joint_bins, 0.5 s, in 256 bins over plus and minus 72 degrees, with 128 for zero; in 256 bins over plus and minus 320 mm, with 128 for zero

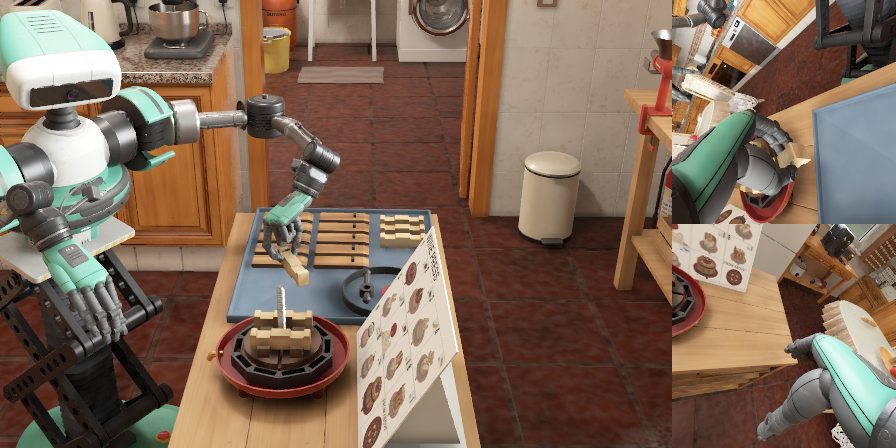R joints 69 66 -34 113 66 -92 35, 516 -303 269, 0 0 -100, 100 0 0, 96, tips 15 -12 123, 21 106 124, 4 106 125, -13 107 122, -28 104 102. L joints 94 61 -83 94 124 -77 -92, 495 202 154, 22 -11 -97, 45 89 0, 18, tips 15 -30 124, 24 -63 125, 7 -63 125, -10 -43 56, -22 -42 51. Torso joints 225. Base. Camera 1516 -970 1030, -53 71 -46, 80 60 0

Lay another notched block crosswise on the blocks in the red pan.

128 128 128 128 128 128 128 255 128 128 128 128 128 128 128 128 128 128 128 128 128 128 128 133 79 126 89 131 109 106 9 128 128 128 128 127 128 128 128 128 128 128 128 128 128 128 128 128 128 128
